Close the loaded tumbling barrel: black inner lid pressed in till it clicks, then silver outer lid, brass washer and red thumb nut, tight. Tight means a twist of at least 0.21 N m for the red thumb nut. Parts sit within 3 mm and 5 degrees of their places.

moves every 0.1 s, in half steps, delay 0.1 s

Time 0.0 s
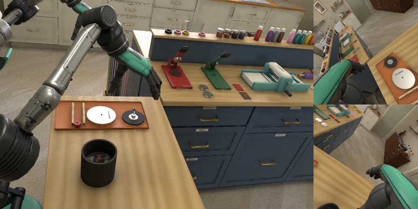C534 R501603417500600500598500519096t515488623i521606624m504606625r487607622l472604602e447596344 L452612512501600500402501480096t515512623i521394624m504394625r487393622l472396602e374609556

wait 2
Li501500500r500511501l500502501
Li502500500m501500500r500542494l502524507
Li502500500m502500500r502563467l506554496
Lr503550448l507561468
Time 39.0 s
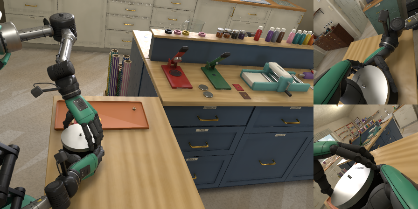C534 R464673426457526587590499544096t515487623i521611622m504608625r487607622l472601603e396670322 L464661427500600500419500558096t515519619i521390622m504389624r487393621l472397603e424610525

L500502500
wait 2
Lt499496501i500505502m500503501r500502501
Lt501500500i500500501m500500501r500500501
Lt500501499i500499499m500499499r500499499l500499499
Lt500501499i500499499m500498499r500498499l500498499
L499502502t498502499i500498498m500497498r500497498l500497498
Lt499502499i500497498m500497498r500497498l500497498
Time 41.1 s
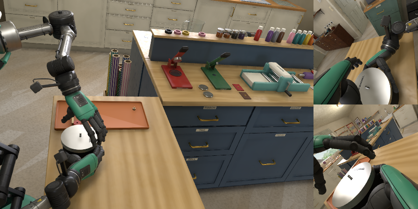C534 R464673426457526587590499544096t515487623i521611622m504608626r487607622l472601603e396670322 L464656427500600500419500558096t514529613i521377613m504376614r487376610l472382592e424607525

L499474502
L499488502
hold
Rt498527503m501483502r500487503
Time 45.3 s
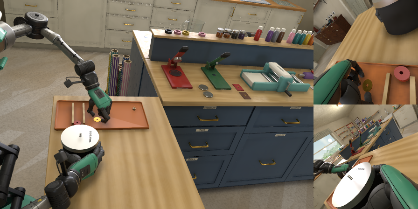C534 R464673426457526587590499544096t515487622i521611622m504608626r487607622l472601603e396670322 L469689487499600500418500557024t516480606i516426607m506457574r490460566l479461560e386626554

hold
hold
Lt501496500i501504501
hold
Lt501495500i501505500
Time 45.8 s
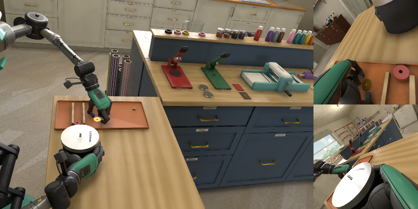C534 R464673426457526587590499544096t515487622i521611622m503608626r487607622l472601603e396670322 L469690487500600500418500557021t517478606i517428607m506457574r490460566l479461560e386626554

Li500505500
Lt500498500i500505500
Lt500498500i500504501
Lt500498500i500504501
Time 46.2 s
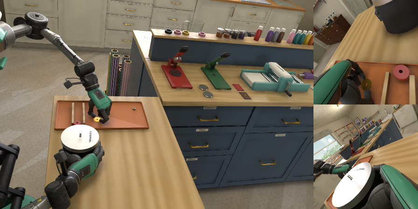C534 R464673426457526587590499544096t515487622i521611622m503608626r487607622l472601603e396670322 L469690488500600500418500557014t517474606i517434607m506457574r490460566l479461560e386626554

Lt500500499i500501499
Lt500498498i500503498m500500497r500500498l500500498
Lr500500497l501500497
L500496500t501496499i501504499m500500497r500500497
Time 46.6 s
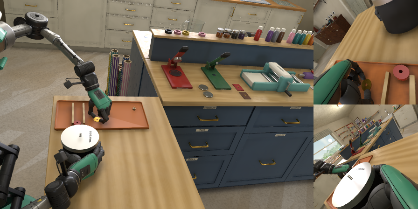C534 R464673426457526587590499544096t515487622i521611622m503608626r487607622l472601603e396670322 L469690488500600500418500557014t517474606i517434607m506457572r490460565l478461559e386626554

L500488500m500500497r500500497l501499497
L500476500t500497499m500500497r500500497
L500464500t499499499i500503499m500500497l500500498
L498450488m500499498r500499498l500500499
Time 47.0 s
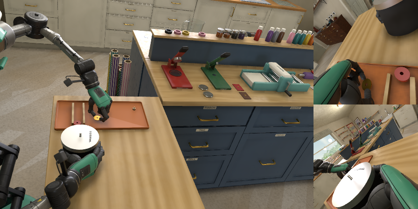C534 R464673426457526587590499544096t515487622i521611622m503608626r487607622l472601603e396670322 L469687487500600500418500557013t517474607i518434608m506457569r490460561l479460555e385625554

L497434466t500499499i500504499e517476494
Rt498527503m501483502 L495426444
L493424426
L492426419
